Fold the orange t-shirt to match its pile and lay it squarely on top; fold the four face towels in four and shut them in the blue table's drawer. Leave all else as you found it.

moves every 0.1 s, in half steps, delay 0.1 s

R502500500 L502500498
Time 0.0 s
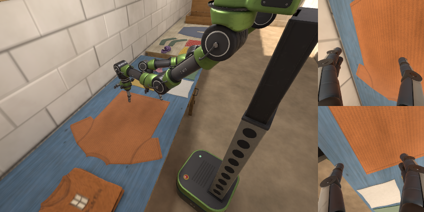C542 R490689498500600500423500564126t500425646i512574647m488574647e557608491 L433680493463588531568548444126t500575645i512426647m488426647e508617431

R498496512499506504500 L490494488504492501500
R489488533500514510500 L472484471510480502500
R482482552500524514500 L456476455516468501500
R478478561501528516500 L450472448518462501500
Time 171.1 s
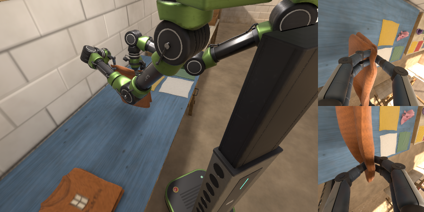C542 R474627478519587546534450580005t500488646i512510647m488510648e548591437 L425627499520587546534450580004t500514646i512493647m488494647e472609405

hold
hold
hold
hold
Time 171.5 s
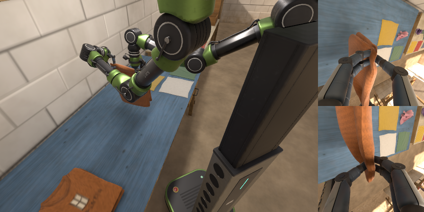C542 R474626478519587546534450580005t500488646i512510647m488510648e548590437 L425626499520587546534450580004t500514646i512493647m488494647e472608405

hold
hold
hold
hold
hold
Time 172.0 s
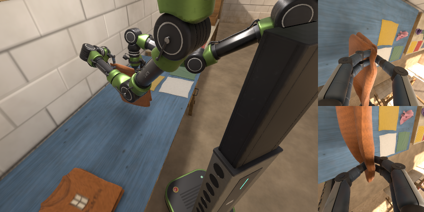C542 R474626478519587546534450580005t500488646i512510647m488509648e548590437 L425626499520587546534450580004t500514646i512493647m488494647e472608405

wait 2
R504500501 L504500501
R505500505500498500500 L506500501500498500500
R508500511500496498500 L505500505500496500500
R512498516500494498500 L507498507500494500500
R512498524502494500500 L508498513502494500500
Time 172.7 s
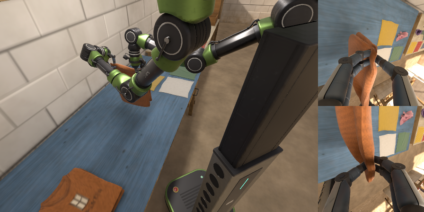C542 R475626480519586547532450580005t500488646i512510647m488510648e548589438 L425626500519587546532450580004t500514646i512493647m488494647e473608405

R515498531502492500500 L510498516502492500500
R518500537502490500500 L511498520502490500500
R519500544502488498500 L511498522502488500500
R521500548502486498500 L514498525502486500500
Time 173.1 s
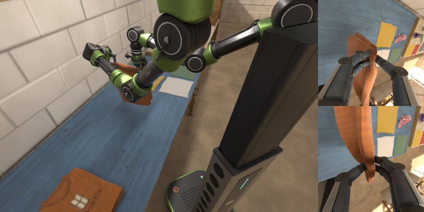C542 R477625486516586548527449582005t500488646i512510647m488509648e550590440 L426625503516586548528449582004t500514646i512493647m488494647e475608406

R524500554502486498500 L514498526502484498500
R525498559502484500500 L516500529502484498500
R527498563502482500500 L517498533504482501500
R526498567502482500500 L519498535504482501500
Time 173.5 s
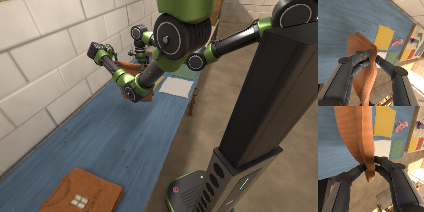C542 R481625496512585551520448583005t500488646i512510647m488509648e552590445 L428625509512586550520448583004t500514646i512493647m488494647e477610407

R525500571504480499500 L521498536504480501500
R525498573504480499500 L523498536504480501500
R527500573504480499500 L523498536504480501500
R527498575502480500500 L522498538504480501500
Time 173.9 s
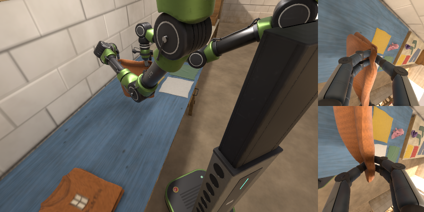C542 R484625509506584553509446584005t500488646i512510647m488509648e554589450 L431625515506585553510447584004t500514646i512493647m488494647e482611408

R525498575502480500500 L522498538504480501500
R525498575504480501500 L523498536504480501500
R523498572504480501500 L523498536504480501500
R524500568504480501500 L523498534504480501500
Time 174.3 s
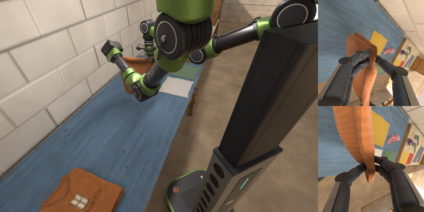C542 R488625522500584555499445584005t500488646i512510647m488509648e556587456 L435625522500584555500445584004t500514646i512493647m488494647e485612410

R522498568504482501500 L523498534502480500500
R520498564502482500500 L523500532502482500500
R519498560502484500500 L522500530502484500500
R518498553502484500500 L520500527502484500500
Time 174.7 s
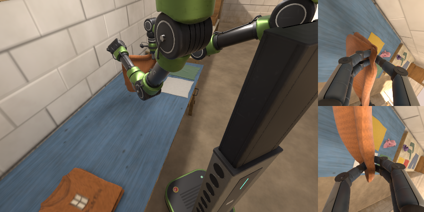C542 R491625534494583555491444583005t500488646i512510647m488509648e558583462 L438625528494583555491444582004t500514646i512493647m488494647e489612413

R515498549504486501500 L516498525504486501500
R514498543504488501500 L517498521504488501500
R510498538502490500500 L515498519502490500500
R509500530502492500500 L514498514502492500500
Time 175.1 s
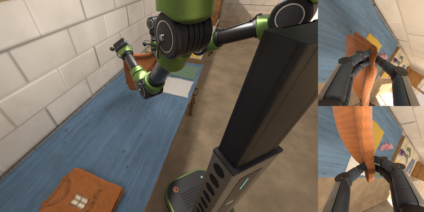C542 R493624542489582556485443581005t500488646i512510647m488509648e559579467 L441625532490582556485443581003t500514646i512493647m488494647e491611414

R508500524502494500500 L510498512502492500500
R508500515502494500500 L507500507
R505498509 L508500503500496500500
hold
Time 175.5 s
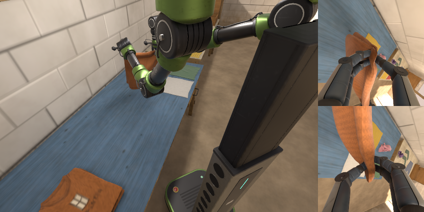C542 R494624546487582556482442580005t500488646i512510647m488509648e560577469 L442625534488582556482443580003t500514646i512493647m488494647e492611415

R504500501
hold
R502500498
hold
hold
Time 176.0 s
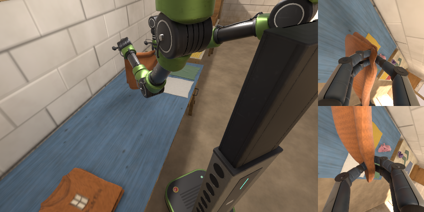C542 R494624547487582556482442580005t500488646i512510647m488509648e560577469 L442625534487582556482443580003t500514646i512493647m488494647e492611416

hold
L500500498
L501500496
hold
L501498496
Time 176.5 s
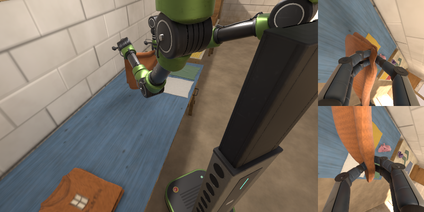C542 R494624547487582556482442580005t500488646i512510647m488509648e560577469 L442625534487582556482443580003t500514646i512493647m488494647e492611415

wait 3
L502500498
B500501503
B500504511
B501507521
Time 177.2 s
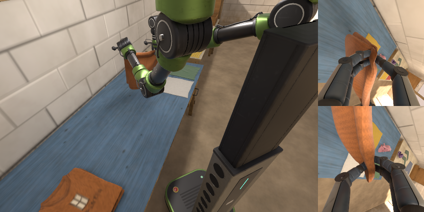C542 R493624546487582556481442580005t500488646i512510647m488509648e558577468 L441624533487582556481443580003t500514646i512493647m488494647e491611414

B501511532
B500515542
B500519551
B500521558
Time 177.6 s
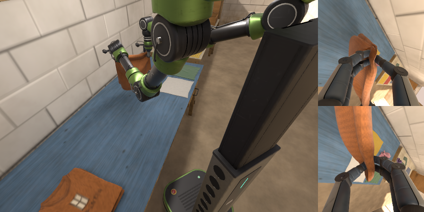C542 R471625535481582554473442577005t500488646i512510647m488509648e541577463 L420625517481582554473443578003t500514646i512493647m488494647e481611402

B500523566
B500525572
B500527577
B500528580
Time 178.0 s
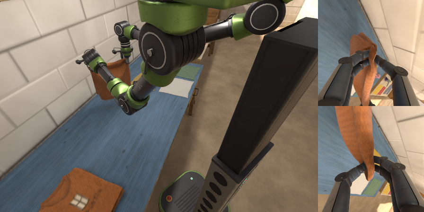C542 R432624507471582550459442571005t500488646i512510647m488509647e514577450 L385625480471582549459443571003t500514646i512493647m488494647e467611377

B499529583
B499530584
B499530584
B500529582
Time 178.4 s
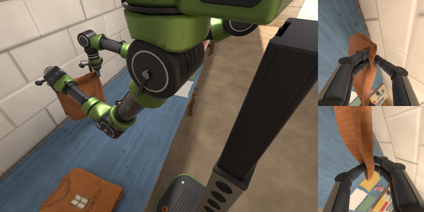C542 R392624462460582541443442559005t500488646i512510647m488509647e485577427 L354625425460582541443443559003t500513646i512493647m488494647e458611345

B500527579
B500526574
B500524568
B500522561
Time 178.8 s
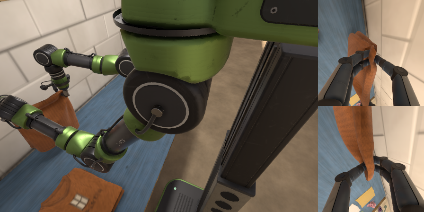C542 R366625414452582531431442544004t500488646i512510647m488509647e465577401 L337625369452582531431443545003t500513646i512493647m488494647e456611315

B500518553
B500515545
B500512536
B501509525
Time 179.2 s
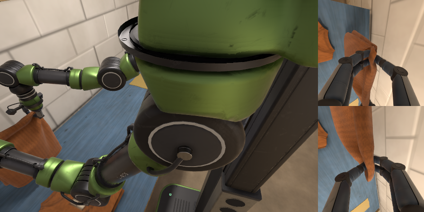C542 R355624379448582524426442534004t500488646i512510647m488509647e456577383 L333625330448582524425443534003t500513646i512493647m488494647e459611297

B501505514
hold
hold
hold
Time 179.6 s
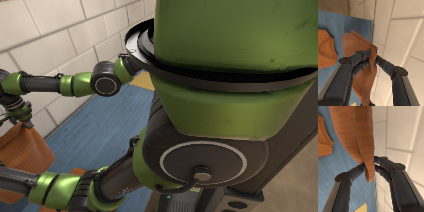C542 R353624370447582522424442531004t500488646i512510647m488509647e455577379 L333625321447582522424443531003t500513646i512493647m488494647e459611293

hold
hold
hold
hold
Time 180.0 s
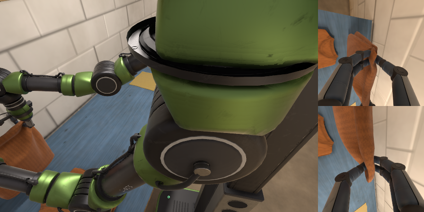C542 R353624371447582522425442531004t500488646i512510647m488509647e455577379 L333624321447582522424443531003t500513646i512493647m488494647e459611293

hold
hold
hold
hold
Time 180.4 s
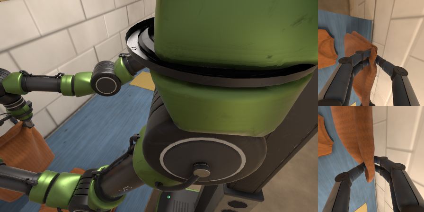C542 R353624371447582522425442531004t500488646i512510647m488509647e455577379 L333625321447582522424443531003t500513646i512493647m488494647e459611293

hold
hold
hold
hold
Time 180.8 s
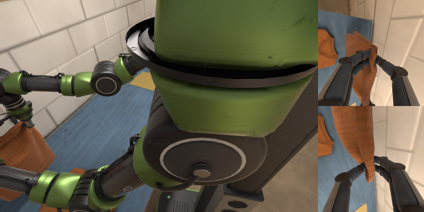C542 R353624371447582522425442531004t500488646i512510647m488509647e455577379 L333625321447582522424443531003t500513646i512493647m488494647e459611293

hold
hold
hold
hold
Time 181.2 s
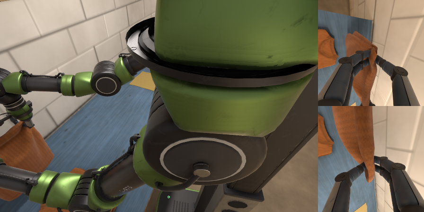C542 R353624371447582522425442531004t500488646i512510647m488509647e455577379 L333625321447582522424443531003t500513646i512493647m488494647e459611293

hold
hold
hold
hold
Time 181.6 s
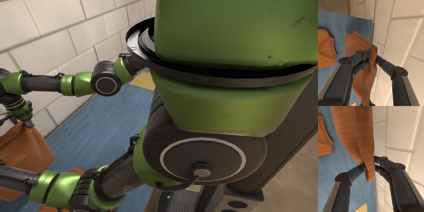C542 R353624371447582522425442531004t500488646i512510647m488509647e455577379 L333625321447582522424443531003t500513646i512493647m488494647e459611293

hold
hold
hold
hold
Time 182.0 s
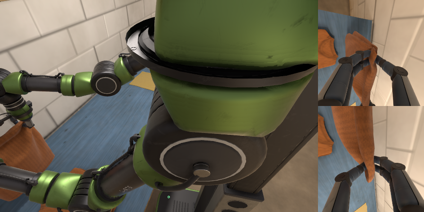C542 R353624371447582522425442531004t500488646i512510647m488509647e455577379 L333625321447582522424443531003t500513646i512493647m488494647e459611293

hold
R514508498 L514506498
R525514494 L525514494
R534520491 L534520491
R534520491 L534520491
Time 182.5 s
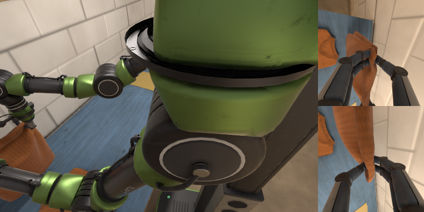C542 R356626370447582522425442531004t500488646i512510647m488509647e457581379 L336626320447582522424443531003t500513646i512493647m488494647e462613293

R536522491 L534520491
R534522491 L534522491
R534522491 L534520491
R534522491 L534522491
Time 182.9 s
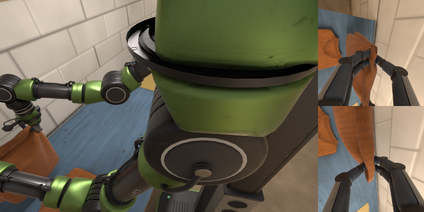C542 R361630368447582522425442531004t500488646i512510647m488509647e462588379 L341630319447582522424443531003t500513646i512493647m488494647e467617292

R534524491 L532522491
R532526491 L532528491
R530530491 L530528491
R530532491 L530532489
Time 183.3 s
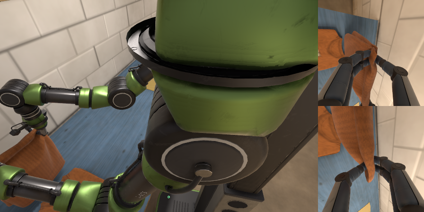C542 R367634367447582522425442531004t500488646i512510647m488509647e466594378 L346634317447582522424443531003t500513646i512493647m488494647e473620291

R528530488 L528530488
R530530489 L528530488
R530528491 L528526490
R530526491 L530524491
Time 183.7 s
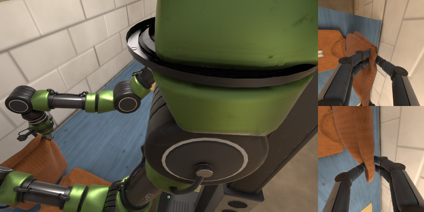C542 R371640365447582522425442531004t500488646i512510647m488509647e471599378 L351639315447582522424443531003t500513646i512493647m488494647e478622290

R528522490 L530522491
R528520490 L530522489
R530520491 L528520488
R530520489 L530520489
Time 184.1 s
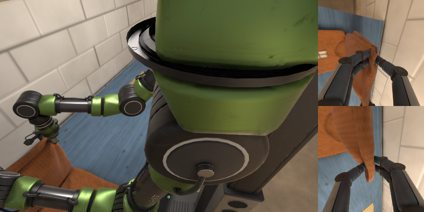C542 R376643363447582522425442531004t500488646i512510647m488509647e475603378 L356643313447582522424443531003t500513646i512493647m488494647e483624289

R530520489 L528518490
R530522491 L530522491
R530524491 L528524490
R530528491500498498500 L530528489
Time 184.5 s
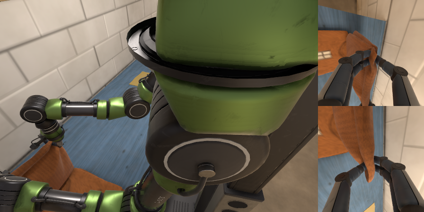C542 R381647361447582522425442531004t500488646i512510647m488509647e479607378 L360647311447582522424443531003t500513646i512493647m488494647e488626288

R530530489 L530530489
R530532489498500498500 L530532489500498498500
R530532489 L530532489
R530532491 L530532491498500498500
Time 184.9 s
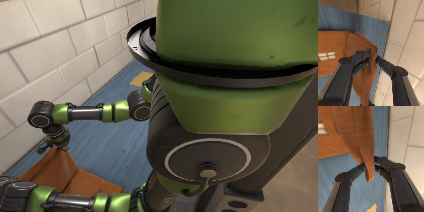C542 R385652359447582521424443531004t500488646i512510647m488509647e483610378 L365652309448582522424443531003t500513646i512493647m488494647e493627288

R530532491 L530532491
R530530489500498498500 L530530489
R530532489 L530532489
R530530489m500483492 L530532489500500498500
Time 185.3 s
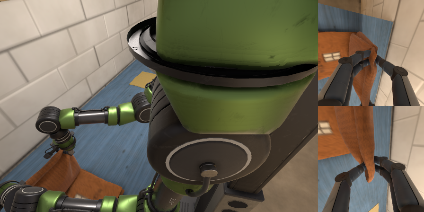C542 R390657357448583521423444531004t500488646i512510647m488509647e487612378 L370657307448583521424444532003t500513646i512493647m488494647e498628287

R530532489498500498500 L530532489
R530532491 L530532489
R530532491 L530530489
R530532491 L530532489498498498500
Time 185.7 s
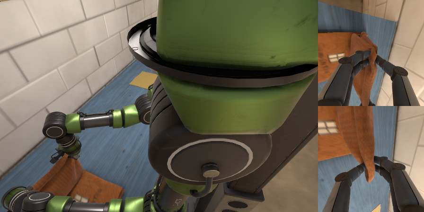C542 R395663355449584521423445532004t500488646i512510647m488509647e491615378 L375663305449583521423445532003t500513646i512493647m488494647e503629287

R530530489 L530530491
R530532489 L530532489
R530532489500500498500 L530532489
R530532489 L530532489
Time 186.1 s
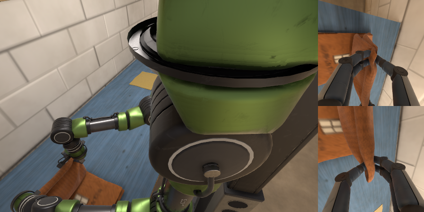C542 R400668353449584521423445532004t500488646i512510647m488509647e495617378 L379668303450584520422446532003t500513646i512493647m488494647e508629287

R530532489498500498500 L530532489500500498500
R532532489 L530532491
R530530491 L530532491
R530532491 L530532489
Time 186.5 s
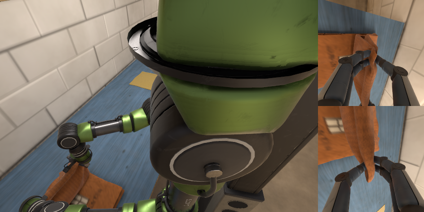C542 R405674351450584520422446532004t500488646i512510647m488509647e498619378 L384674302450584521422446532003t500513646i512493647m488494647e512629287

R530532491500500498500 L530530489498500500500
R528530490 L528530488498500498500
R521522493 L521522493
hold
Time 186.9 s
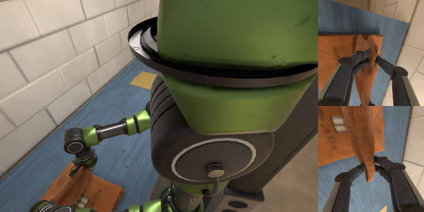C542 R409679349451585521422447532004t500488646i512510647m488509647e501620378 L389679299451585520421447532003t500513646i512493647m488493647e515629287

R504504499
hold
hold
hold
hold
